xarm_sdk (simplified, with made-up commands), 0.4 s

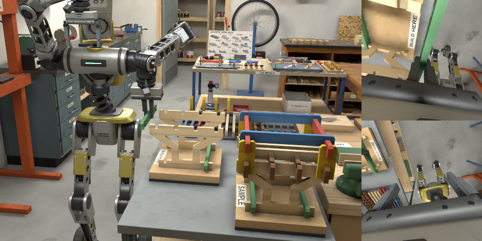R 339 43 452, 0 0 -100, 0 -100 0, 110. L 442 314 207, -20 2 -98, -4 -100 -1, 11. Base. Camera 1816 579 661, -94 -10 -32, -11 99 1
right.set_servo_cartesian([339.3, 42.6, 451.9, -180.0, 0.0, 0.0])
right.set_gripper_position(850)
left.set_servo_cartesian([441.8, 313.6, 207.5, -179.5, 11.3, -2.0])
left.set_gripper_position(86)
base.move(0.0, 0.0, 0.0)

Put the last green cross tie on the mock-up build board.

right.set_servo_cartesian([339.2, 42.6, 451.9, -180.0, 0.0, 0.0])
left.set_servo_cartesian([442.2, 319.5, 151.3, -179.6, 11.2, -1.9])
left.set_gripper_position(1)
